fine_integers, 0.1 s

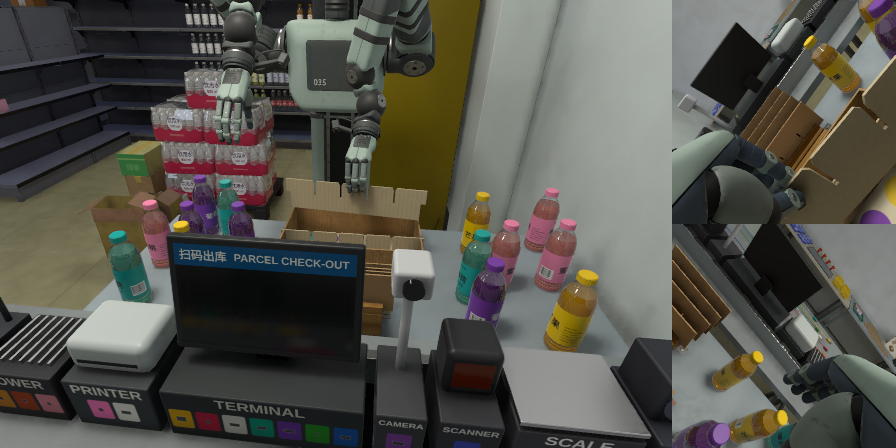R 472 -143 254, 0 0 -100, 100 0 0, 81, tips 13 -10 103, 18 89 104, 3 90 105, -11 90 102. L 407 78 116, 16 -3 -99, -98 13 -16, 0, tips 13 -38 103, 18 -46 105, 4 -47 104, -11 -48 101. Base. Camera 1199 130 468, -86 -10 -49, -12 99 0
47168,-14346,25409,-22212,-22210,1,8060,1251,-1034,10329,1776,8898,10428,329,8962,10528,-1056,8989,10218,40669,7791,11568,-20010,22759,-1922,0,1294,-3800,10287,1795,-4635,10547,379,-4711,10427,-1060,-4794,10105,0,0,0

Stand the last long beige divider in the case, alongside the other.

47197,-14337,25382,-22220,-22217,1,8060,1251,-1032,10330,1776,8896,10428,329,8961,10529,-1056,8988,10219,40175,7811,11439,-19952,22805,-1891,0,1854,-7170,7903,1541,-2039,9041,429,-3678,9890,-962,-4391,10002,-4,5,0
